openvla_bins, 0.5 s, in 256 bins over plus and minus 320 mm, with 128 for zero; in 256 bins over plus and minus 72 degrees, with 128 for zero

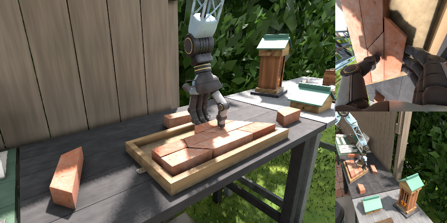R 162 35 775, 19 98 9, -52 3 85, 62, tips 0 -43 176, 30 43 178, 0 43 178, -30 43 178. Base. Camera 363, -4 -94 -33

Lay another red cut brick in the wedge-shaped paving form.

123 106 128 132 129 132 126 128 127 128 128 128 128 128 128 128 128 128 128 128 128 128
